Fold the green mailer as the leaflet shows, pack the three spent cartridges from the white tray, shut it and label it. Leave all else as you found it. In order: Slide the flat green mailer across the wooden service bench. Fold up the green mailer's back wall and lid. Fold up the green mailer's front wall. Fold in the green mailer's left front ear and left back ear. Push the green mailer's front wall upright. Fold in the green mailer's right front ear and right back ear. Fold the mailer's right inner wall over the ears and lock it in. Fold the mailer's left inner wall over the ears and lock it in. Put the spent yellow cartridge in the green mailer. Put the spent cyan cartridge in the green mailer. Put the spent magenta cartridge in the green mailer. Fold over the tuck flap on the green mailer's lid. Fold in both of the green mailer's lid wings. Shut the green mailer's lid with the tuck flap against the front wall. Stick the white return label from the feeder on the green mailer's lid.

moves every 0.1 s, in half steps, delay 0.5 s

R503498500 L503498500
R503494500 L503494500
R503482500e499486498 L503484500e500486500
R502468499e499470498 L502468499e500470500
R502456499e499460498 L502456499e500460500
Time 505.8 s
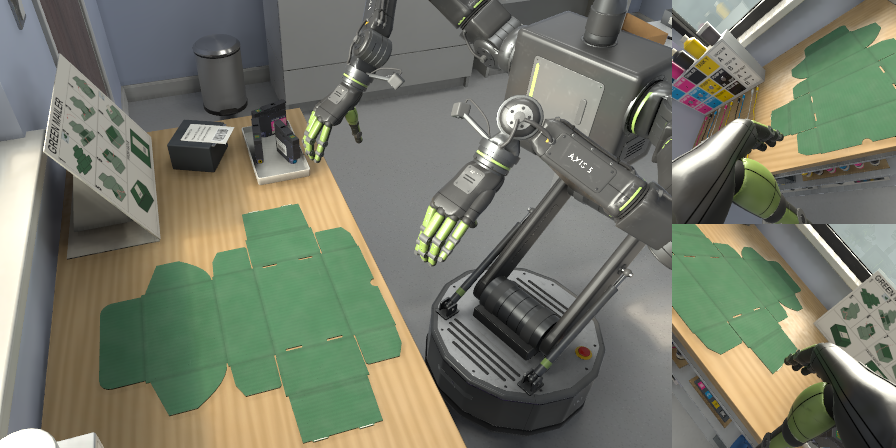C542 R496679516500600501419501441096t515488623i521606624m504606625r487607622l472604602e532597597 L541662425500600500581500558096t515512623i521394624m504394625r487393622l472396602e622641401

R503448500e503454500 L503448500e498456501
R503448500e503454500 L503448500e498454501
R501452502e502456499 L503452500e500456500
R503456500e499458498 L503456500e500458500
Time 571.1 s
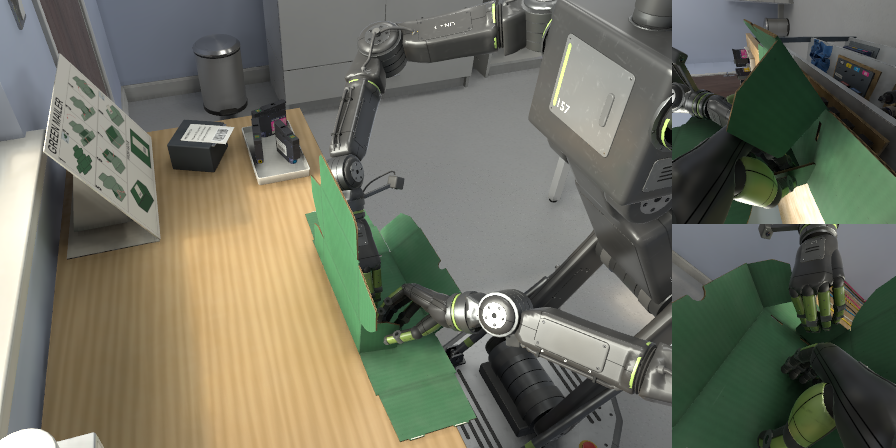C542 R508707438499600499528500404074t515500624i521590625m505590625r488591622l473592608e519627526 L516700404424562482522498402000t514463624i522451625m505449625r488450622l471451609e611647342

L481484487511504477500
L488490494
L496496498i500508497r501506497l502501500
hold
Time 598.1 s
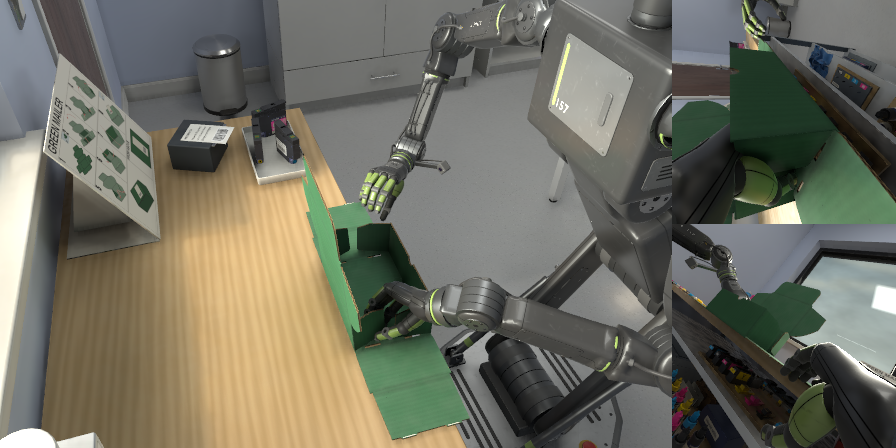C542 R523720506462559429473419447064t515507624i521586625m504586625r486600620l473589609e566642579 L512705409433573483525501403000t516461624i521446626m504449624r487452621l473452609e619677372

R526498499r505463501
R529496499505500494500r503478500 L513530498
R515504494503506498500r499506501
R507514490502506499500r499512501
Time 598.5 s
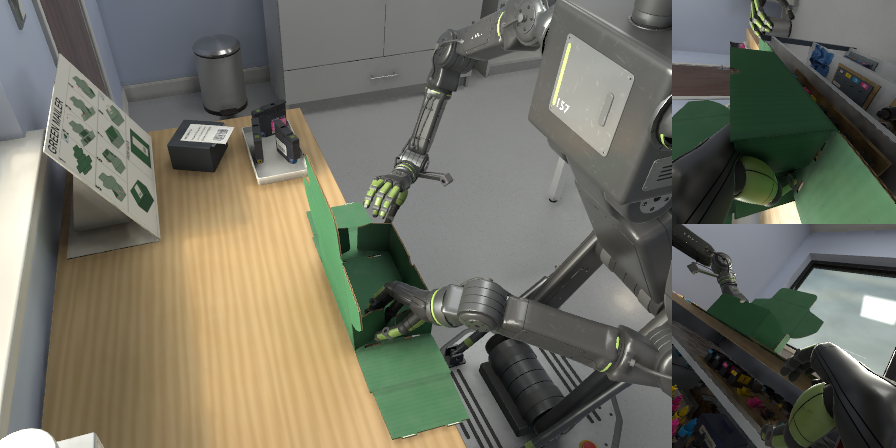C542 R524723506460554426475416452064t515507624i521586625m504586625r484609618l473589609e567650574 L512704409433572483525501403000t516461624i521446626m504449624r487452621l473452609e619677372

R504508492500504500500
R499500496r499505500
hold
hold
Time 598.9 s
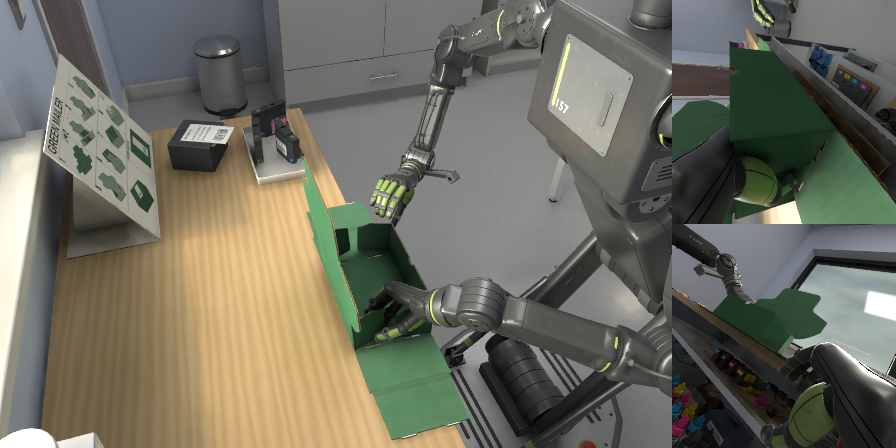C542 R528723506461557428473418450064t515507624i521586625m504586625r489575621l473589609e569648576 L512705409434573483525501403000t516461624i521446626m504449624r487452621l473452609e619677372

R462512481t500504500i500499500m500499500r500496500l500496500 L510530497
R427524464t501514500i500493500m500496500r500496500
R432518463t500506500i500497500m500499500e468530462 L508530497
R457504474t501515499i500491500m500495500
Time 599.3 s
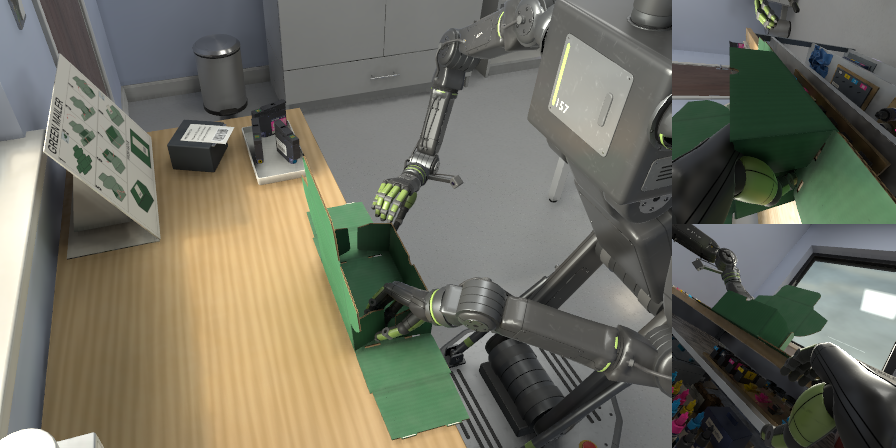C542 R529725505459557429471418451064t515507624i521586625m504586625r487587621l473589609e570650575 L512705409434573483525501403000t516461624i521446626m504449624r487452621l473452609e619677372

R483476483502500499500t499495500i500501500m500499500
R499450488
R501430494502496499500l499503499
R496420495503492500500
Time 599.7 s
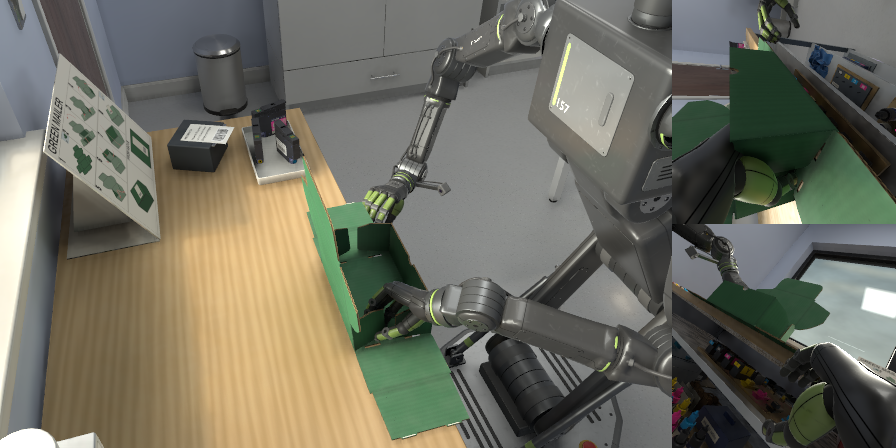C542 R519729500459557428472418451053t516515624i521582625m504584625r487583621l473584610e567654571 L512705409434573483525501403000t516461624i521446626m504449624r487452621l473452609e619677372

R485418493504484499500l498504499
R474420491505474496500m499502500l499501500
R465424486505466496500
R462430478506464498500
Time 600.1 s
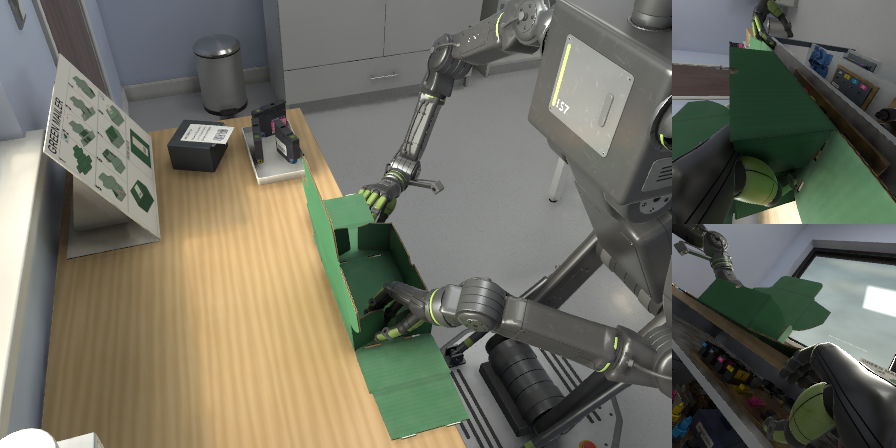C542 R516722497460558429471418450053t515513624i521582625m504582625r487583622l474583610e564652571 L512705409434573483525501403000t516461624i521446626m504449624r487452621l473452609e619677372

R461436466506464498500l500499500
R464442457506462498500
R474446450506462498500i501506500m501500500
R483452446506464498500 L505532496
